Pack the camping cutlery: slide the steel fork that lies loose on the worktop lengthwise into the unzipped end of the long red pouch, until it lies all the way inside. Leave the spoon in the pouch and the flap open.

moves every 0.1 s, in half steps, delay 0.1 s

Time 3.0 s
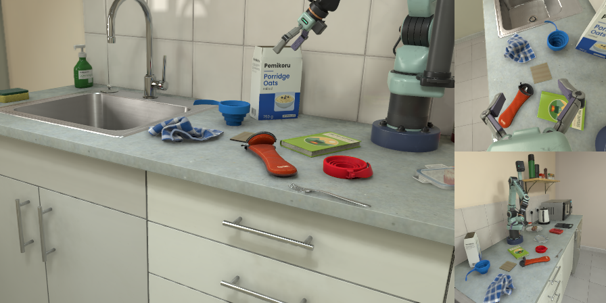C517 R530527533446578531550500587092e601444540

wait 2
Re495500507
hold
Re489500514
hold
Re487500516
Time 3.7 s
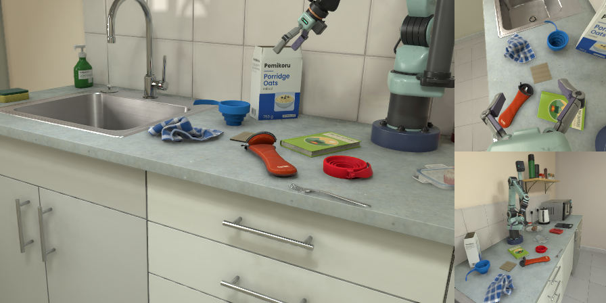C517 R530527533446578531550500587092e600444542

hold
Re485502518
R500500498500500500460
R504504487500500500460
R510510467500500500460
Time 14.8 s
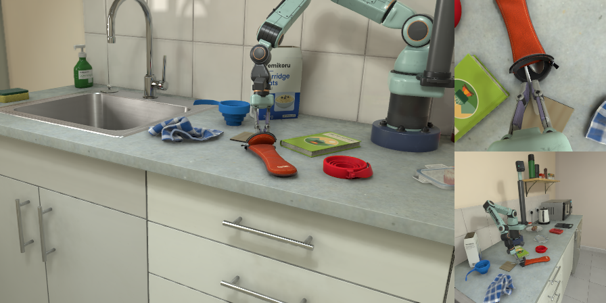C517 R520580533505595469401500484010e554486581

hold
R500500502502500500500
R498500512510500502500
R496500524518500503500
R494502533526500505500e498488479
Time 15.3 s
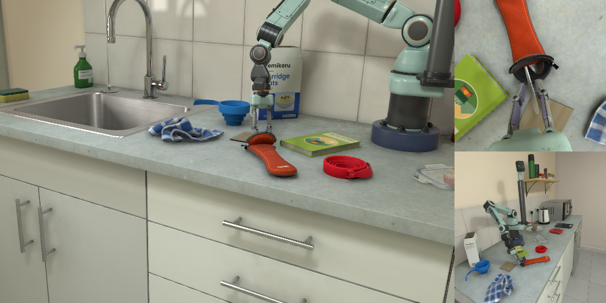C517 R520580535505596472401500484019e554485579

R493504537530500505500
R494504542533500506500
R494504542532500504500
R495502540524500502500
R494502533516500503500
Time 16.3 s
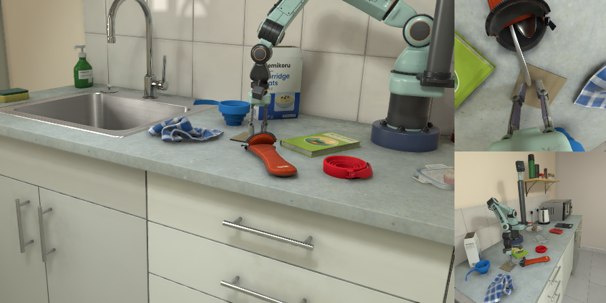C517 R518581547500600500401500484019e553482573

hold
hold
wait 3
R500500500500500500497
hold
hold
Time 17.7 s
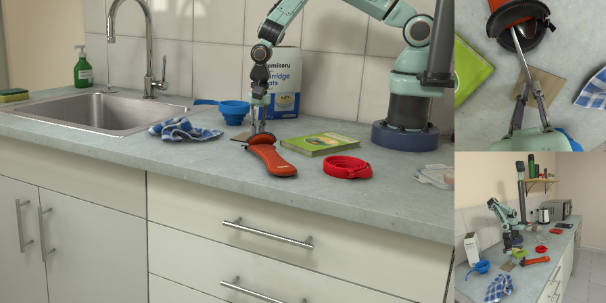C517 R517580545500600500402500482007e553482572

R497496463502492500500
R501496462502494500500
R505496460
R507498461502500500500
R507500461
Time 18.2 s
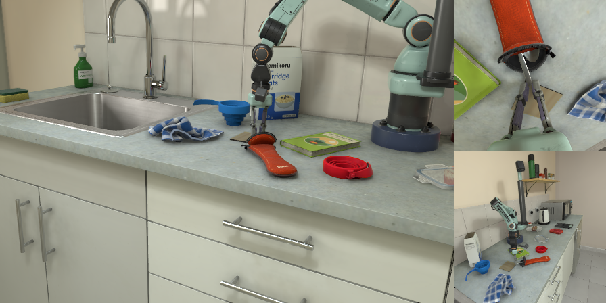C517 R518580536499600502402500479008e551482565

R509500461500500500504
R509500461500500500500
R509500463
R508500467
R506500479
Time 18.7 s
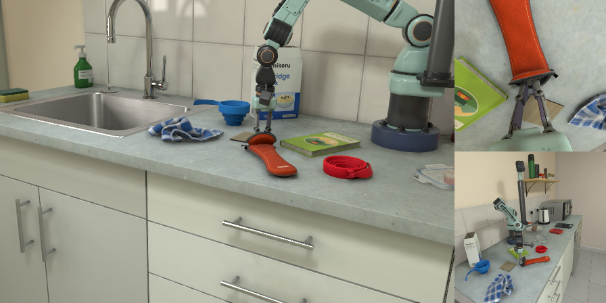C517 R520580528499600502402500479009e550482560

hold
R500500498500500500504
hold
hold
hold
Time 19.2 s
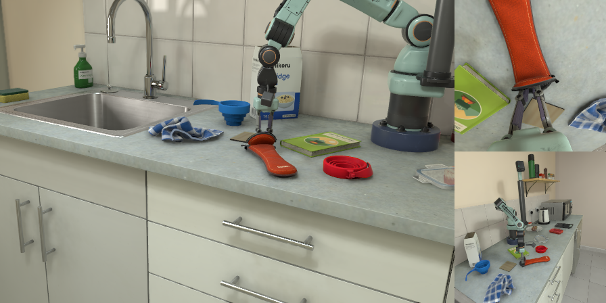C517 R520580526499600502402500479008e550483559

hold
R500500502500500500510
hold
hold
hold
R500494500
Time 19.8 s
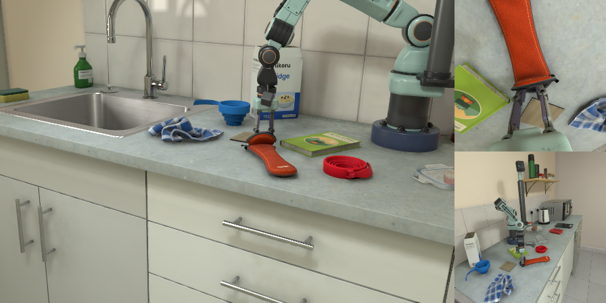C517 R520580527499600502402500479018e550482559

R500482500
R500464502500500500540
R499446506500500500540
R498436510500500500540
R497432514500500500540
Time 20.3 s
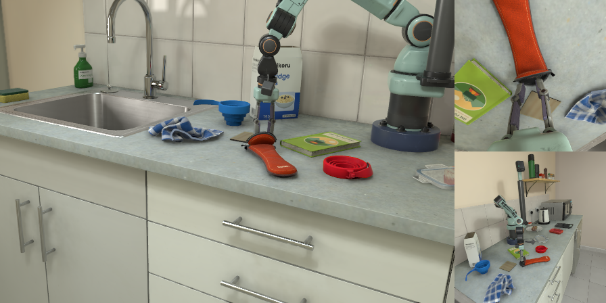C517 R520571528499600502402499479035e554476561

R497440516500500498534
R497454514
R498470510e511488508
hold
hold
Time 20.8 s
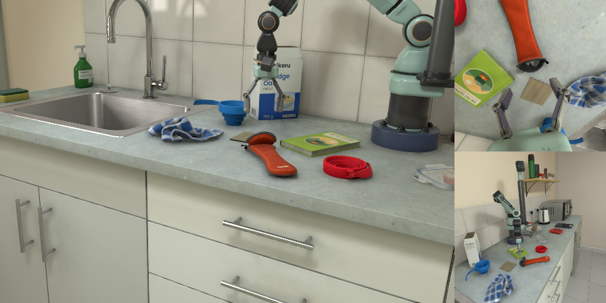C517 R519561530500600502402500479069e558470563

hold
hold
hold
hold
hold
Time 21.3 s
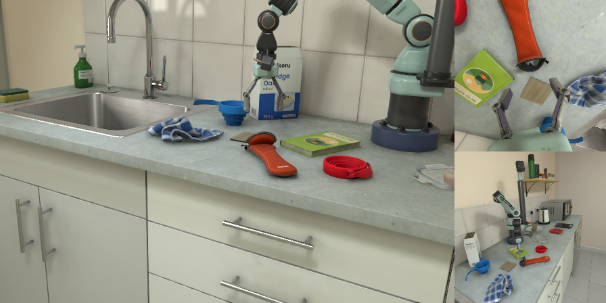C517 R519561530500600503402500479069e558471563

hold
hold
hold
hold
hold
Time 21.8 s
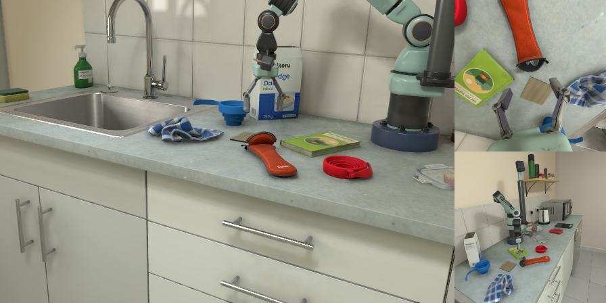C517 R519561530500600503402500479069e558471563

done
